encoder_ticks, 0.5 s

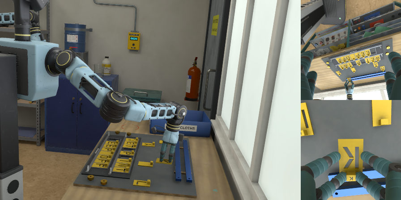R joints -30 59 32 82 69 -88 -39, 286 -599 95, -3 10 -99, 97 25 0, 30, tips 19 -23 131, 19 23 131, -19 14 129, -19 -13 129. L joints 149 66 -114 132 -44 80 64, 301 139 445, -1 -34 -94, 100 0 -1, 112, tips 19 66 131, 19 -66 131, -19 -66 131, -19 66 131. Torso joints 845. Base. Camera -900 -1044 652, 88 41 -23, 43 -90 7
1702,2716,2411,2976,2830,1051,1609,30,19,-23,131,19,23,131,-19,14,129,-19,-13,129,3744,2795,749,3554,1550,2955,2773,112,19,66,131,19,-66,131,-19,-66,131,-19,66,131,845,0,0,2048

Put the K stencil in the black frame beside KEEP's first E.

1706,2718,2404,2977,2829,1050,1615,31,19,-24,131,19,23,131,-19,1,125,-19,-1,124,3740,2797,745,3550,1547,2957,2767,112,19,66,131,19,-66,131,-19,-66,131,-19,66,131,845,56,24,2046
